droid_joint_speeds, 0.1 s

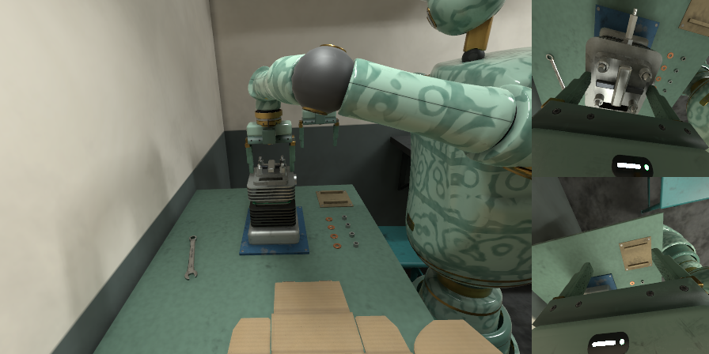R joints 123 68 -106 126 -115 109 -77, 398 -296 181, 0 0 -100, -99 -16 0, 104. L joints 117 6 -103 77 -101 100 -45, 515 -11 196, 0 -1 -100, -99 -14 0, 98. Torso joints 281. Base. Camera 380 678 458, 20 -90 -38, -98 -19 -6

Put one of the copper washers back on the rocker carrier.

[0.00, 0.00, 0.00, 0.00, 0.00, 0.00, 0.00, 0.06, 0.09, -0.01, 0.02, -0.06, 0.05, 0.08, -0.08, 0.11, 0.000, 0.000, 0.000, 0.00]
